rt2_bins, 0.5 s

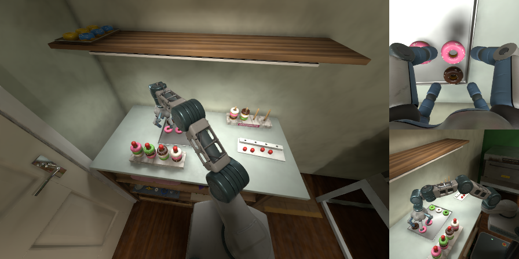R 599 443 92, 13 2 -99, 67 74 10, 83, tips 0 -51 157, 51 0 157, 0 50 157, -51 0 157. Base. Camera 18 174 707, 66 9 -75, 14 -99 0

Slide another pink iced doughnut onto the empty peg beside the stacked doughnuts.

0 126 127 84 128 128 128 146 128 134 128 122 128 128 128 122 128 134 128 128 128 128 128
